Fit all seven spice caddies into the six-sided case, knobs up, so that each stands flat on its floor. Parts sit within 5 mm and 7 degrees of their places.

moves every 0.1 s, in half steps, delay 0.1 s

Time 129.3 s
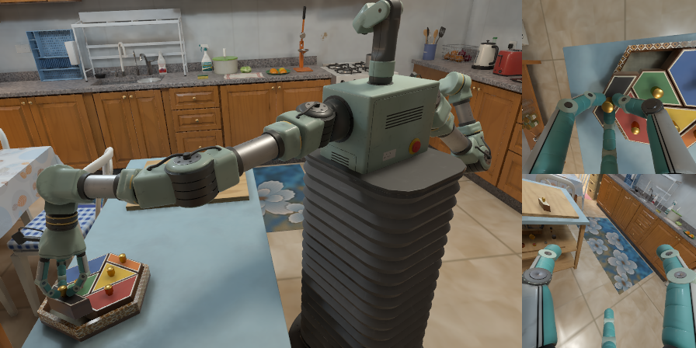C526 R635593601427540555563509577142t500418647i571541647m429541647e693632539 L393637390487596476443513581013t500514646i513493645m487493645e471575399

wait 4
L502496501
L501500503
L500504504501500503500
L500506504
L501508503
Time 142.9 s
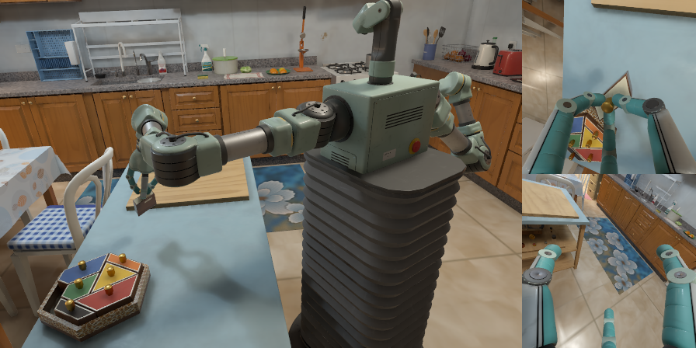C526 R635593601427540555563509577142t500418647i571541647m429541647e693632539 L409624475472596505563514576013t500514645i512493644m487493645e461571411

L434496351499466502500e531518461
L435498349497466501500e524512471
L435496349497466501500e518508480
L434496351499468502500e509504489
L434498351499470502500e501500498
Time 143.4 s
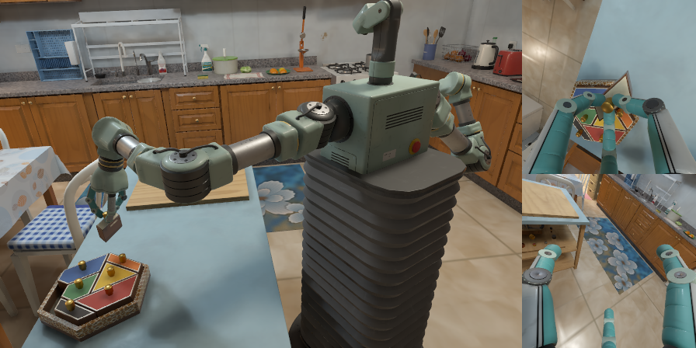C526 R635593601427540555563509577142t500418647i571541647m429541647e693632539 L395624443471596498542515589013t500514645i512493644m487493645e468575403

L435502354499470502500e491496509
L438506357499472502500e479494521
L443512370499474502500
L450520387499480502500
L464534420497484501500
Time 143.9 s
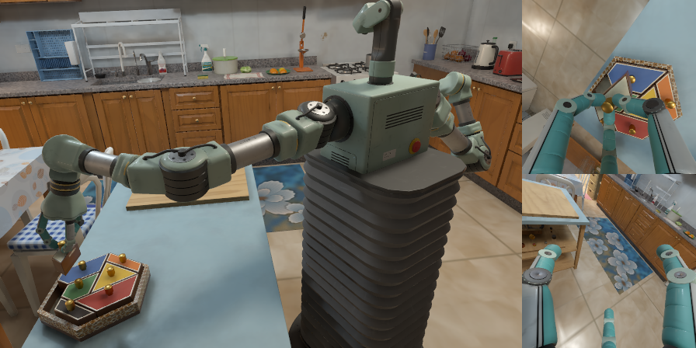C526 R635593601427540555563509577142t500418647i571541647m429541647e693631539 L381626413473596492522514596013t500514645i512493644m487493645e466574405

L478546448497490501500
L489546475t499490495i487508492m515509491
L497538488499496502500
L501524498
L503512499
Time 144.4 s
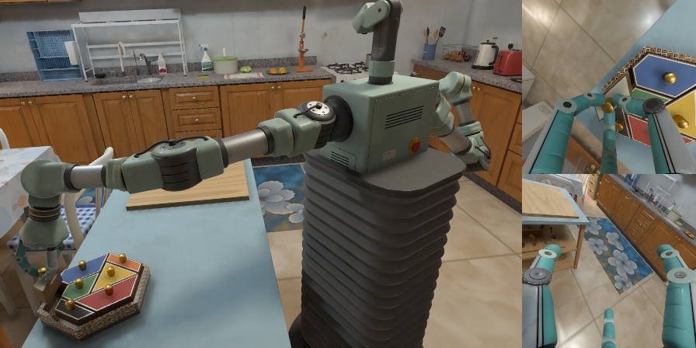C526 R635593601427540555563509577142t500418647i571541647m429541647e693631539 L376635402474596489515515598013t500514645i513493644m487493645e461573412

hold
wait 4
L503496499
hold
L502500501500502500500
L501504503498502499500
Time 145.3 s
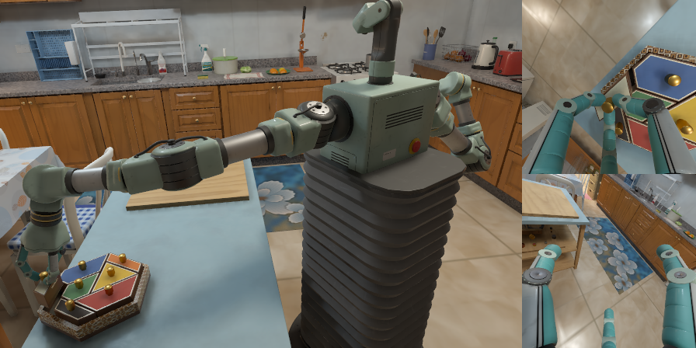C526 R635593601427540555563509577142t500418647i571541647m429541647e693631539 L375637401473596489514515598013t500514645i513493644m487493645e461573412

L500508504
L501508503
L503508503
L505508502
L507510503
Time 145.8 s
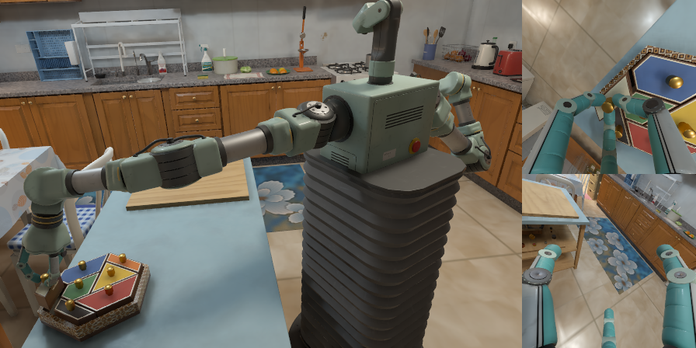C526 R635593601427540555563509577142t500418647i571541647m429541647e693631539 L375639402474596488515516598013t500514645i513493644m487493645e460573413

L508510502
L508510502
L506510501
L504510500
L503510499
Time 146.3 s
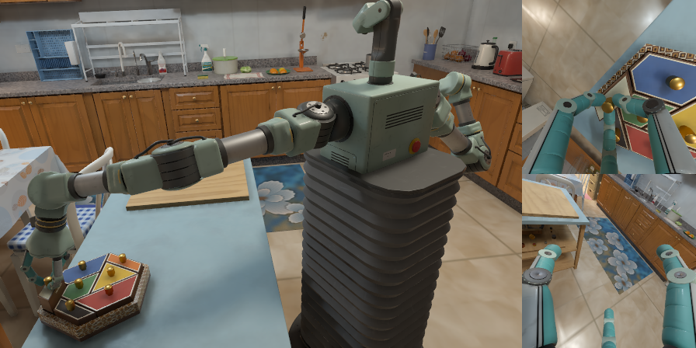C526 R635593601427540555563509577142t500418647i571541647m429541647e693631539 L376642403474596488515516598013t500514645i513493644m487493645e461573412

L502510501
L502510501
L503510499
L503510499
L503510499
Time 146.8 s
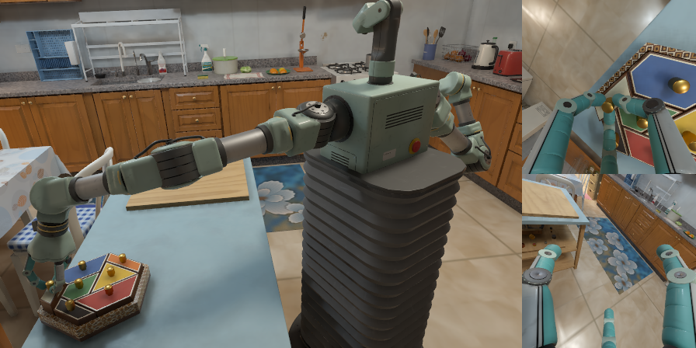C526 R635593601427540555563509577142t500418647i571541647m429541647e693631539 L376646403474596489515516598013t500514645i513493644m487493645e460574414

L503510499
L503510499
L503510499
L503508499
hold
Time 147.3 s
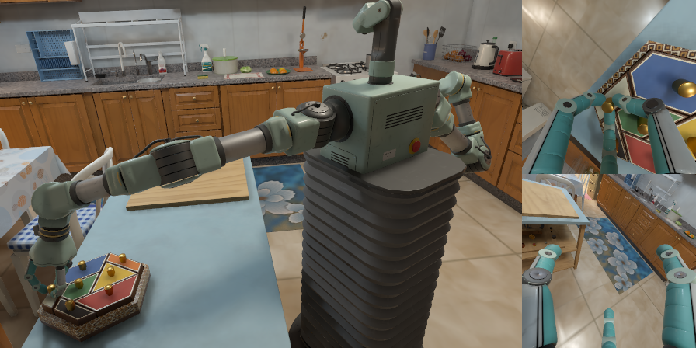C526 R635593601427540555563509577142t500418647i571541647m429541647e693631539 L376649403474596489515516598013t500514645i513493644m487493645e459574415

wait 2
Lt499490495i488508493m515508491
Lt499495498i494504497m507504496
Lt500501500i500500501m500500501
Lt500502500i501499500m499499500
L503500499t500502500i501499500m498499500
hold
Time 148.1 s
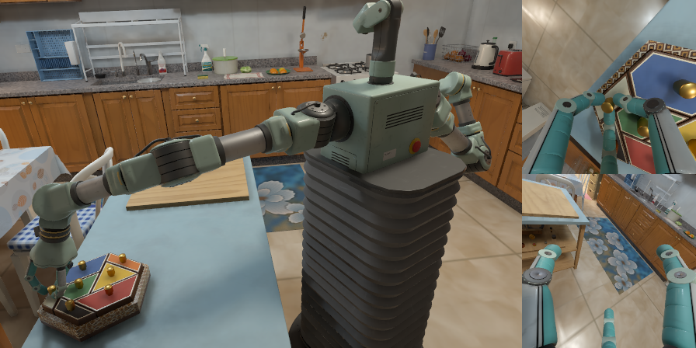C526 R635593601427540555563509577142t500418647i571541647m429541647e693631539 L376649403473596489515516598016t500516645i514492645m485492645e459574416

hold
L503490499
L503478499
L503456499
L504430502
L510404502t500510501i509495501m492495501
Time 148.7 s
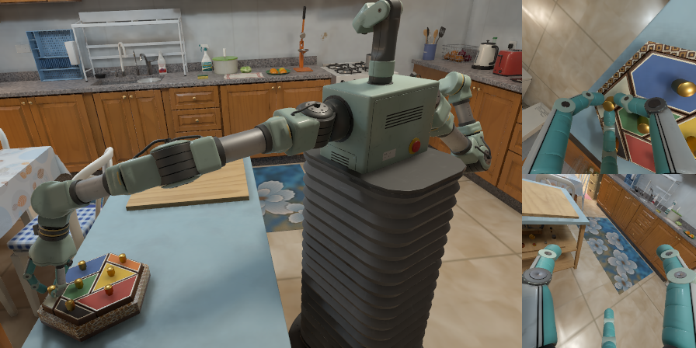C526 R635593601427540555563509577142t500418647i571541647m429541647e693631539 L376647403474596489515516598018t500517645i514492645m484492645e460573414

L519382506500500500500t500520501i518490501m484490501
L528380506t500527501i524486501m477486501e528486458
L535388509t500521501i519489501m481489501
L535410509
L529434509t500505500i505497500
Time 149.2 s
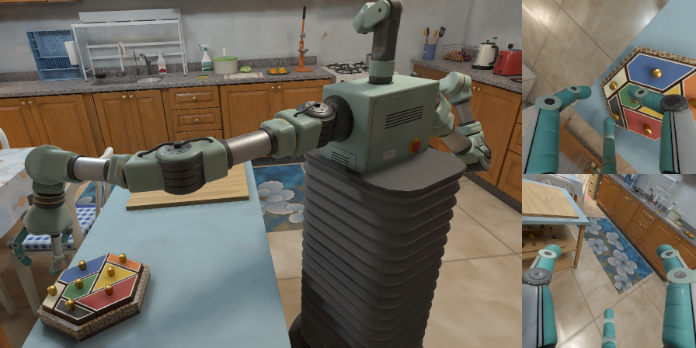C526 R635593601427540555563509577142t500418647i571541647m429541647e693631539 L379626404474596489515515598067t500542646i535480646m465480647e465572406

L519458506
L512478503
hold
hold
L503496499
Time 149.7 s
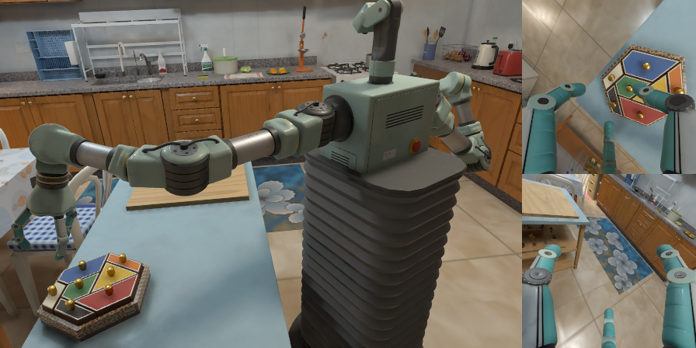C526 R635593601427540555563509577142t500418647i571541647m429541647e693631539 L383617405474596489515516598077t500547646i540477646m460477647e467570403

hold
hold
hold
hold
hold
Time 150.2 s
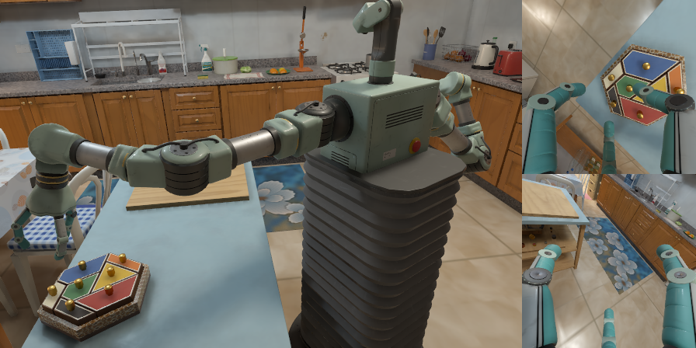C526 R635593601427540555563509577142t500418647i571541647m429541647e693631539 L383617405474596489515516598077t500547646i540477646m460477647e467570403

hold
hold
hold
hold
hold
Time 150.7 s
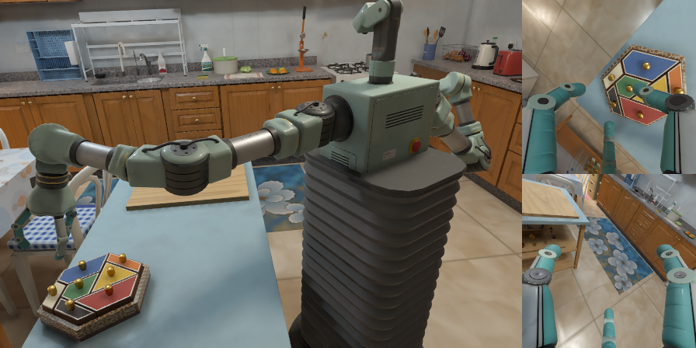C526 R635593601427540555563509577142t500418647i571541647m429541647e693631539 L383617405474596489515516598077t500547646i540477646m460477647e467570403

done
